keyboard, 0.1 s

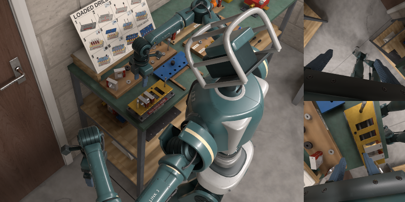R -4 1160 1010, 0 100 0, 63 0 -78, 46. L -154 1100 544, 0 100 0, 19 0 98, 110. Base. Camera 1286, 3 79 61, 100 -4 0

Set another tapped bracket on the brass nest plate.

R> a15 w17 e3 x15
